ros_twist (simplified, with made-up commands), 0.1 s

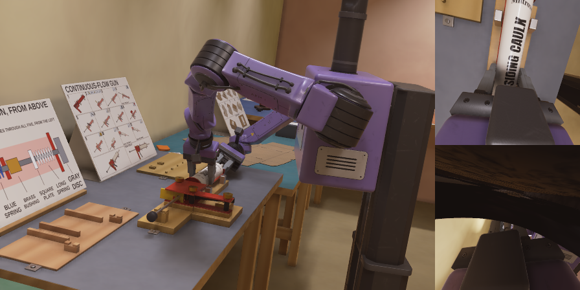R 348 -376 41, 27 94 -22, -90 17 -39, 25. L 379 -208 51, -7 -40 -91, -98 18 0, 49. Base. Camera 228 1367 492, 7 -98 -21, -99 -10 12

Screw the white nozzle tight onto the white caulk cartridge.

right_twist: {linear: {x: -0.007, y: 0.000, z: 0.000}, angular: {x: -0.23, y: -1.43, z: 0.01}}
right_gripper: {position: 0.017}
left_twist: {linear: {x: 0.000, y: 0.000, z: 0.000}, angular: {x: 0.00, y: 0.00, z: 0.00}}
left_gripper: {position: 0.044}
cmd_vel: {linear: {x: 0.000, y: 0.000}, angular: {z: 0.00}}
